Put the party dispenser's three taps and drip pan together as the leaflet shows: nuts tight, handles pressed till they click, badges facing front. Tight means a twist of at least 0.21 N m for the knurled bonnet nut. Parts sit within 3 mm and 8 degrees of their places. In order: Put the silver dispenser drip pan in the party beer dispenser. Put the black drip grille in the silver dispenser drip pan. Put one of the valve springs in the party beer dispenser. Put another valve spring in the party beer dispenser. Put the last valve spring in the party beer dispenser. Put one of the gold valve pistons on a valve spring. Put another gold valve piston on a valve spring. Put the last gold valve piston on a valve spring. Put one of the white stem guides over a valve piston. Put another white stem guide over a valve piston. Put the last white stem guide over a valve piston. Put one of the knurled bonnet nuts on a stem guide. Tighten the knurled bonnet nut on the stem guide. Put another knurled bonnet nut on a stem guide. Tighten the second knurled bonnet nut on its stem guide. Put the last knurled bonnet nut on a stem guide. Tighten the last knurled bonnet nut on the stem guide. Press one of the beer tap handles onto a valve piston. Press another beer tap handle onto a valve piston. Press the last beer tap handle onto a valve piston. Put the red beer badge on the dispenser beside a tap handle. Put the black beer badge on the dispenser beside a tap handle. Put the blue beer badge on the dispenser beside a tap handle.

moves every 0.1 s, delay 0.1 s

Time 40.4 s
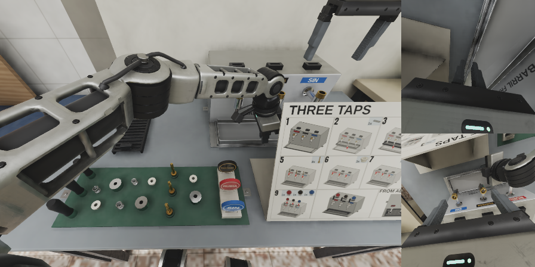C547 R575542340500600500400500497101e599499273 L554607334525597502497499600016e478540303 E508547

L460491488e455484515
L454494496499500500500e452485511
L454497498
L463497499
L473497500
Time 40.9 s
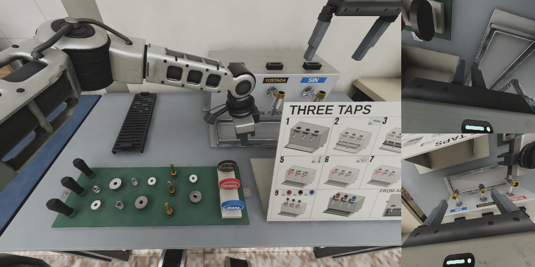C547 R575542340500600500400500497101e599499273 L533603329525597501497499600016e454530309 E508547

L483499501500496500500
L488501502501492500500
L489500502502488501500
L487499503503484501503
L486499503504482500500e491486498
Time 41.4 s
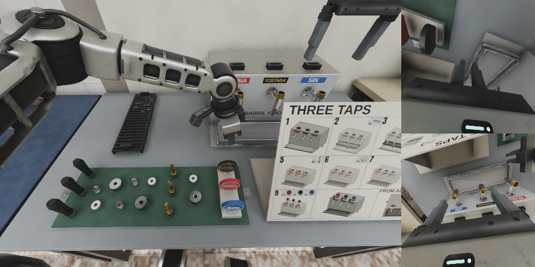C547 R575542340500600500400500497101e599499273 L524602329524597507483497598016e445528309 E508547

L485499503504482500500e493487498
L484499503504482500500e494489498
L484500503504482500500e494491498
L484499503503482500500e495492498
L484499502503482500503e495492498
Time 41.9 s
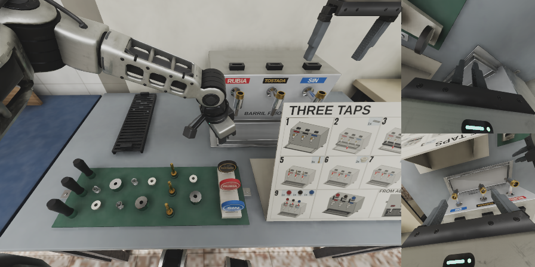C547 R575543340500600500400500497101e599499273 L516602331519596522451490586019e440522308 E508547

L484499502504483500500e496492498
L484499503504482501500
L484499502503482500500
L484499502503482500500
L483499502504482500500
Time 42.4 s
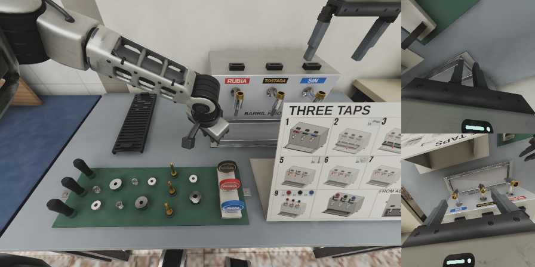C547 R575543340500600500400500497101e599499273 L507602332510594533425485564022e438518307 E508547

L484499502504482501503
L484499502503482501500
L484499502503482500500e500496499
L483499501504482500500e500496499
L483499501504483500500e500497499
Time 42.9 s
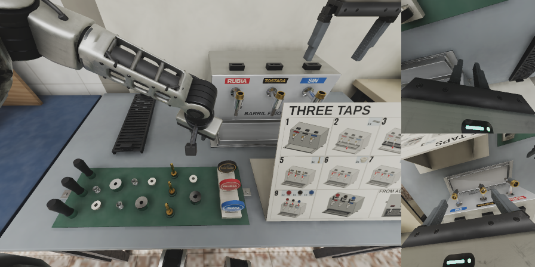C547 R575543340500600500400500497101e599499273 L498601333496591541408481534025e437517307 E508547

L484499502504483500500
L483499502504482500503
L483499501503482501500
L483499500503482501500
L483499500504482500500
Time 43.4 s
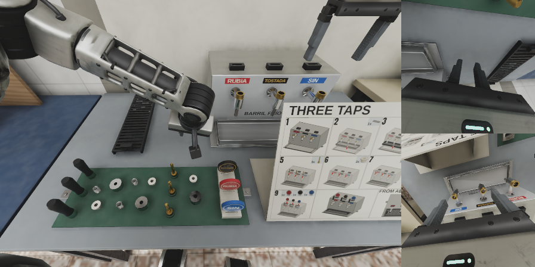C547 R575543340500600500400500497101e599499273 L489600333481588543402479501028e436516306 E508547

L483499500504482500500
L483499501504482500500
L484499501503482500503e501497499
L483499500503482500500e501498499
L484498500504483501500
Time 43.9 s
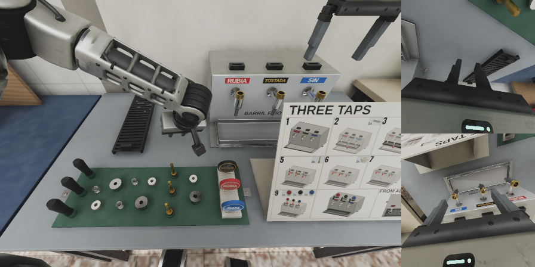C547 R575542340500600500400500497101e599499273 L480600333467585540408481466031e436516306 E508547

L484499500504483501500
L484499500504482500500
L483499500503482500500
L483499499503482500503
L484499499504482500500
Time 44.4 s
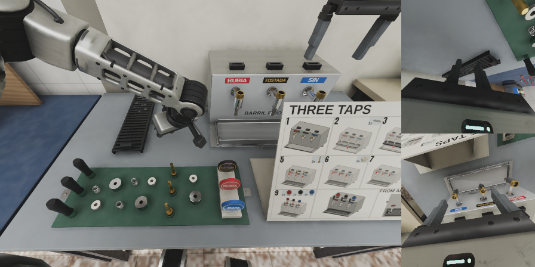C547 R575542340500600500400500497101e599499273 L471599333454583533425483436031e434517306 E508547

L484499499504482500500
L484499499504483500500e498501500
L484499499503483500500e496498499
L484498500503482501500
L485499499504482501503
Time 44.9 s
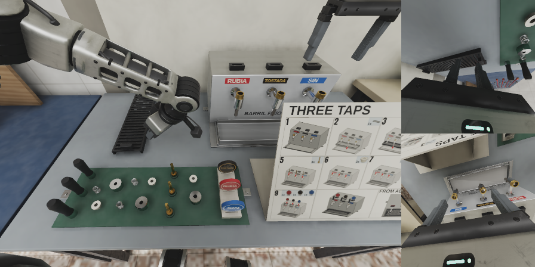C547 R575543340500600500400500497101e599499273 L462599332445581521450489414034e432518306 E508547

L485499499504482500500
L484499499504482500500
L485499499504482500500
L485499499503483500500
L486499499503483500500
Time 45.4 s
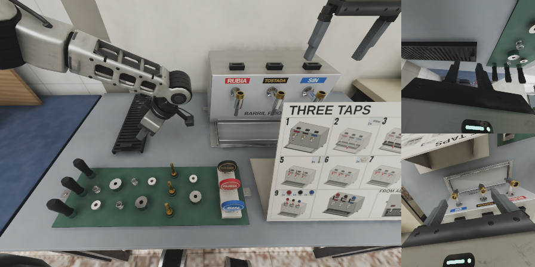C547 R575542340500600500400500497101e599499273 L453598332439579507482495402037e428519305 E508547

L487500499504484500500
L489500499503487500500
L492500499502491500500
L496499499501495500500
hold
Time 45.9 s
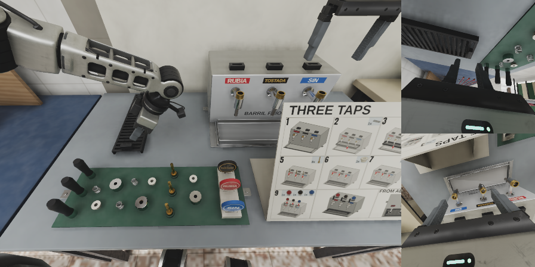C547 R575542340500600500400500497101e599499273 L448598331439579497506500400037e424521304 E508547

hold
hold
L492504499e498498499
L483508498500500501500
L477513498500500502500
L476516497
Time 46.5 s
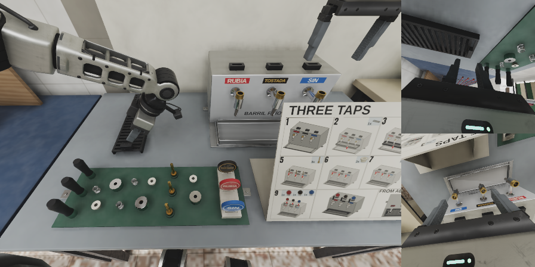C547 R575543340500600500400500497101e599499273 L444599330438579496507500400037e422520304 E508547

L483520497e489514498
L491521499e493519500
L496520500e497517501
L498517500e501513502
L500511500
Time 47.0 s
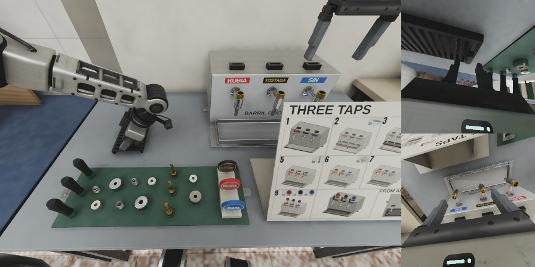C547 R575542340500600500400500497101e599499273 L436609329437578496507500400037e417527303 E508547

L501504500500500500500
hold
hold
L500500500500500500463
hold
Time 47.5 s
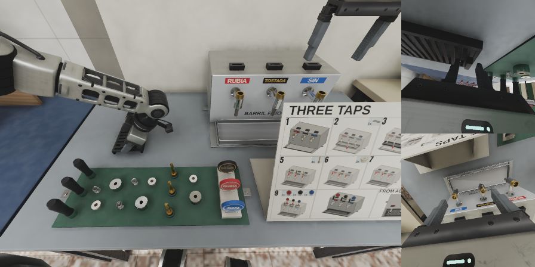C547 R575543340500600500400500497101e599499273 L436612329437578496507500400037e418530303 E508547

hold
hold
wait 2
L500489500
L499477500
L496471500
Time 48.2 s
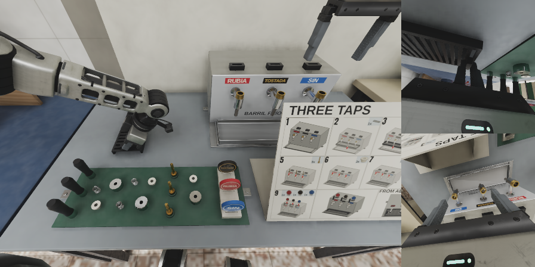C547 R575543340500600500400500497101e599499273 L436611329437578495507500400011e417529303 E508547

L493473499501502500500
L489481499501508500500
L485490500501514501500
L481496499500517501500
L479499498500517500500e472503482
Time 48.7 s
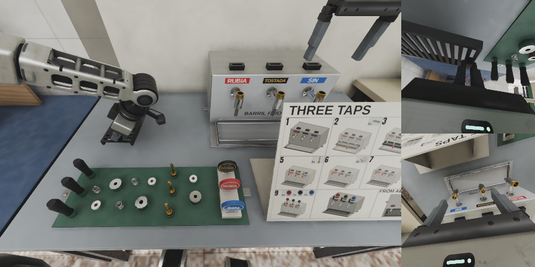C547 R575543340500600500400500497101e599499273 L431600329437578503495500400011e409522298 E508547

L478500498501517500500e467511478
L477500498501517500500e468512475
L477500498501517501500e468511472
L478500498501517501500e469513469
L479500497501517500500e469514464
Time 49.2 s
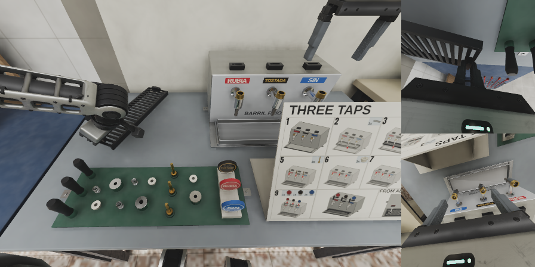C547 R575543340500600500400500497101e599499273 L419599327442578524462500407011e393526285 E508547

L479501497501517500500e470513460
L482500499501517500500e474513460
L485500499501517500500e479513461
L489500500501517500500
L493499501501518500500
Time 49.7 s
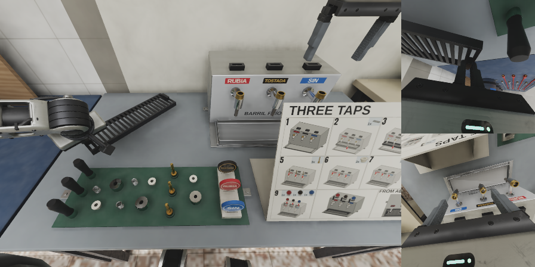C547 R575543340500600500400500497101e599499273 L409600326453578542433500425011e379534264 E508547

L497500502501518500500
L501500504501517500500
L511500507501517499500
L522500511500517499500
L535500515500518499500
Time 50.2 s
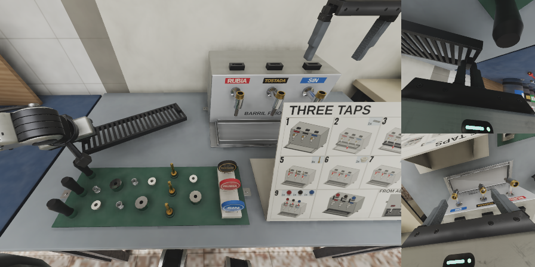C547 R575542340500600500400500497101e599499273 L409600328470577556412500452011e375537251 E508547

L545500517501518499500
L550499516501518499500
L551499514500517499500e517491536
L550500511500511499500
L550499509501505499500
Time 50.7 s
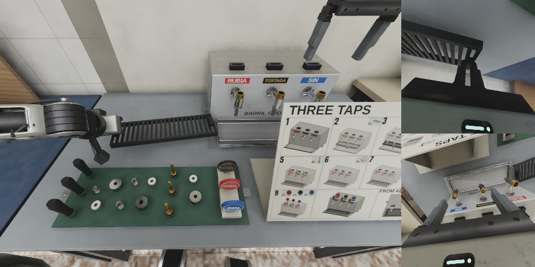C547 R575542340500600500400500497101e599499273 L433600337490577562401500484011e380533267 E508547

L551500506500502499500
L550500504500502499500
L550500503500503499500e538497537
L550500503
L551499503500502499500
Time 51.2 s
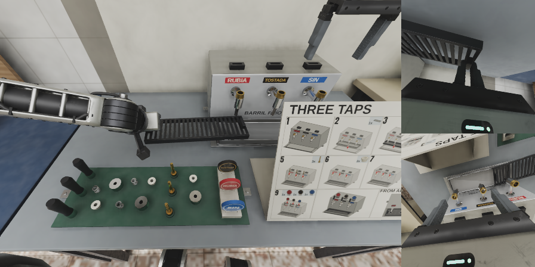C547 R575542340500600500400500497101e599499273 L460600341493577563401499490011e398531291 E508547

L551500502500503499500
L551500503e542502522
L550500503500502499500e546499519
L550499503500502499500
L550499503500503498500
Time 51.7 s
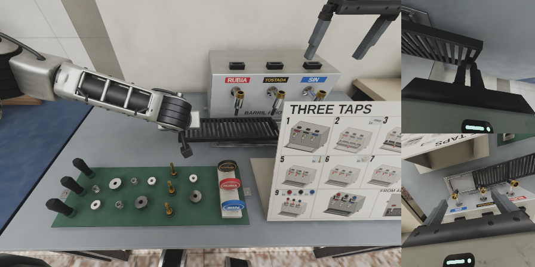C547 R575542340500600500400500497101e599499273 L487600343495577563400499493011e423532305 E508547

L548500502
L543500502501502499500e538505505
L534501502e530503503
L524501502e521502501
L512501501
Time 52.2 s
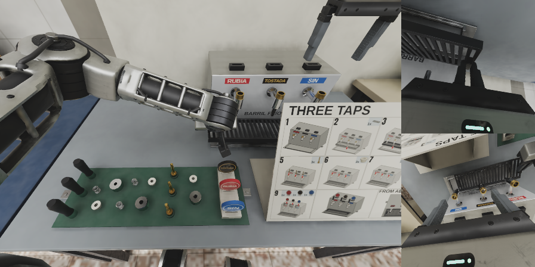C547 R575543340500600500400500497101e599499273 L511601345497577564400499496011e444535310 E508547

L504500500
L500500500500501498500
hold
L500499500
hold
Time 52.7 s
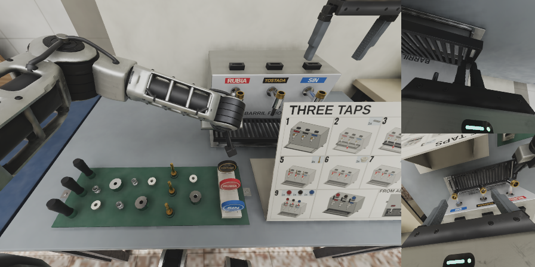C547 R575542340500600500400500497101e599499273 L514601345498577564400500497011e447536310 E508547

hold
hold
L501499500
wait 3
L506500507499500500500
L513500514
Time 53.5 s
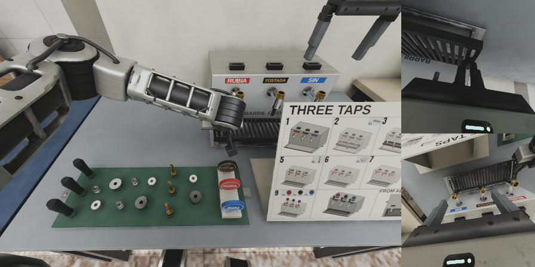C547 R575542340500600500400500497101e599499273 L514601345498577564400500497011e447535310 E508547

L516501516
L514501514501501499500
L508502508
L503503503
L500505501
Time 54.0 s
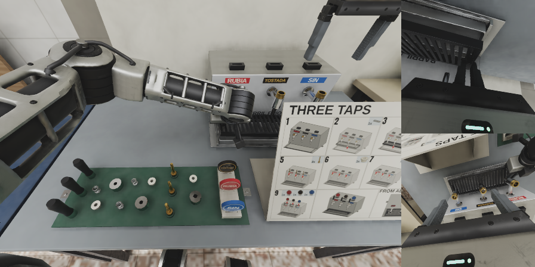C547 R575542340500600500400500497101e599499273 L521602352498578563400499497011e453537309 E508547

L500507500
L501507499
L501505499
L501505500
L500506500
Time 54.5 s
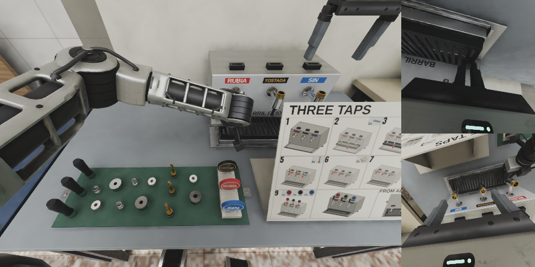C547 R575542340500600500400500497101e599499273 L521605352498577563400499498011e454539309 E508547

L500505500500500499500
hold
hold
hold
L500505500e502499500
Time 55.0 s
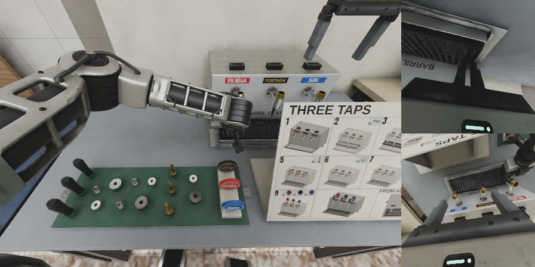C547 R575542340500600500400500497101e599499273 L521607352498578563400500497011e454541309 E508547

L500509500
L500506500
L499503500500500501517
L499501500500500501500
hold
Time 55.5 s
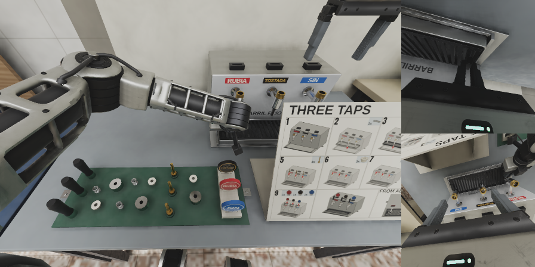C547 R575542340500600500400500497101e599499273 L521610352498577563400500498025e455541309 E508547

hold
L500498500
L500490500
L497481500
L488477500
L479478500
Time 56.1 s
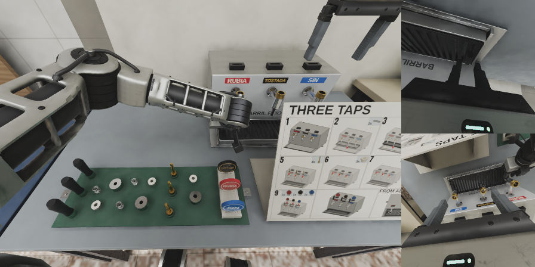C547 R575542340500600500400500497101e599499273 L520606352498577563400500497028e454539309 E508547

L477483500
L480487499
L481488495498500500500e481489499
L478488490495501500505e478487498
L470485484493502501500e467485495
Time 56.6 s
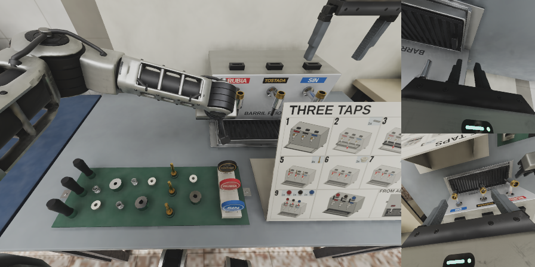C547 R575542340500600500400500497101e599499273 L509596351499578562400500498028e441533309 E508547

L463481480491502501507e458483491
L459479478490502501500
L458478478489502501504
L457479477489502501500
L457479477489501501503
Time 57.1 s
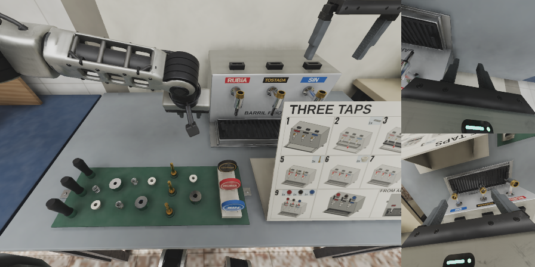C547 R575542340500600500400500497101e599499273 L490586340500587549400499502041e420524303 E508547

L457478477489502501500
L457477477490502501504e461490471
L457478477490502501500
L457478477489502501503
L457478477489502501500
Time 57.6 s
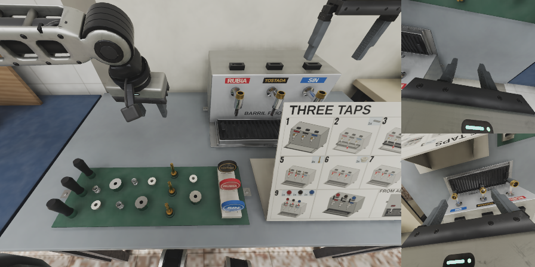C547 R575542340500600500400500497101e599499273 L467574327501595532400499506048e397520288 E508547

L457477477489502502504
L457477477489502502500
L457477477489502501503
L458478478489502501500
L461479479490502501500
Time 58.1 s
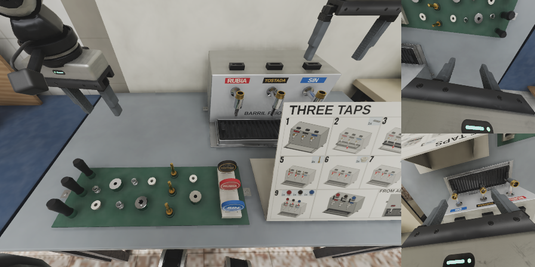C547 R575542340500600500400500497101e599499273 L444562314501599513401500510058e383523270 E508547

L469483483492501501500
L477488488494501501500
L488493494
L496498498499500501503
hold
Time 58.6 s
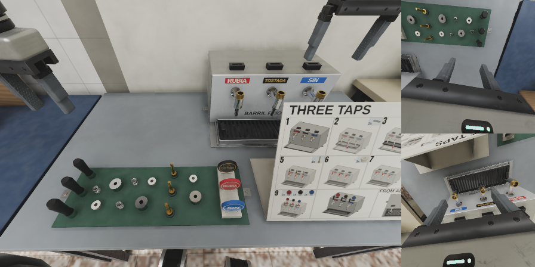C547 R575542340500600500400500497101e599499273 L430554306501600501401501513058e379526261 E508547

hold
hold
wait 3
L500500501
hold
hold
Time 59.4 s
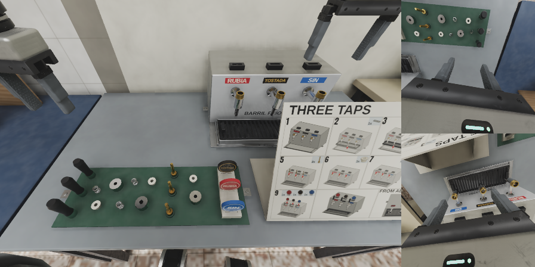C547 R575542340500600500400500497101e599499273 L429554306500600500401500512061e379526262 E508547

hold
B496500500
B484500500
L499500499 B468500500
B455500499
B448500499
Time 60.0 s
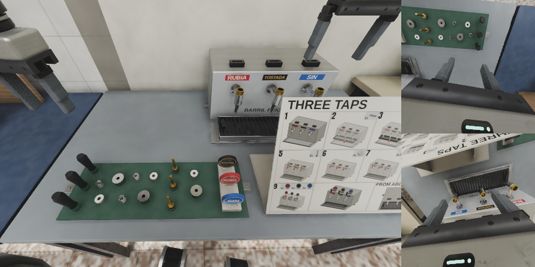C548 R575543340500600500400500497101e599499272 L429554306500600500401500513061e379525261 E508547

B448500499
B456500500
B469500500
B486500500
B499500504
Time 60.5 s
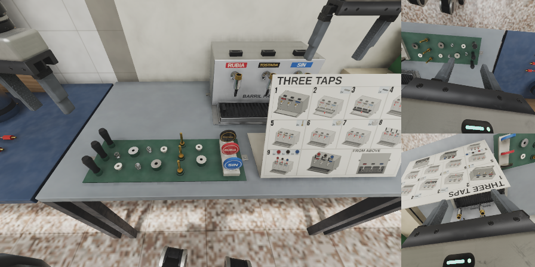C547 R575542340500600501400500497101e599499273 L429554306500600501401500512061e379526262 E508547

B505500514
B505500526
L499500499 B505500537
R499500500 B506500548
R499500501 B508501557
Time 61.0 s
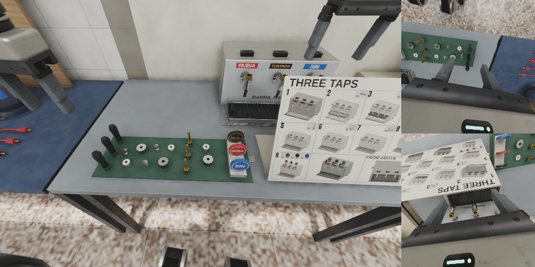C547 R575542340500600500400500497101e599499273 L429554306500600501401500512061e378526262 E508547

B510501564
R498500500 L499500499 B510501570
B511501574
R499500500500499500500 L499500499500499500500 B511501577
B511501577
